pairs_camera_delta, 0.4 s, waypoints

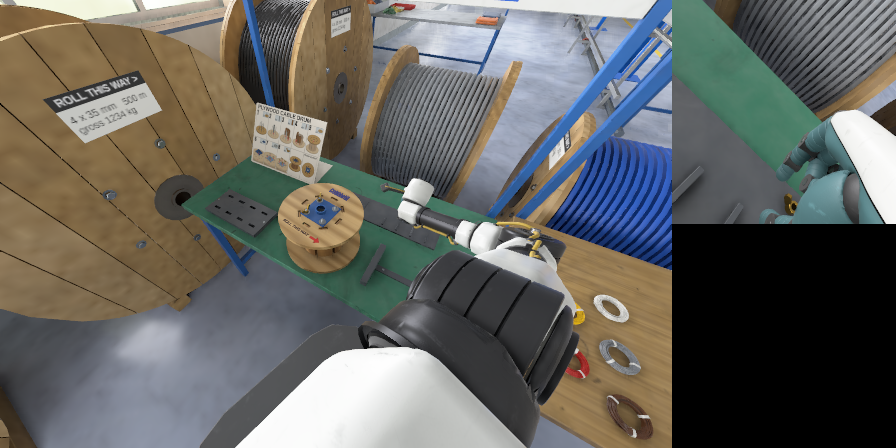R 271 -60 894, 1 60 80, 33 -76 57, 15, tips 15 26 124, 15 68 126, 7 44 74, -10 40 66, -22 40 59. Base. Head -41 51. Camera 1546, 0 -63 -78

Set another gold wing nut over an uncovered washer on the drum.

position x=+81 y=+23 z=+53 rotation rx=-1.7 ry=+3.3 rz=+4.9 thumb thumb_x=+0 thumb_y=+0 thumb_z=+0 index index_x=+0 index_y=+0 index_z=+0 middle middle_x=+0 middle_y=+0 middle_z=+0 ring ring_x=+0 ring_y=+0 ring_z=+0 little little_x=+0 little_y=+0 little_z=+0 | base forward=+0 left=+0 turn_left=+0.0
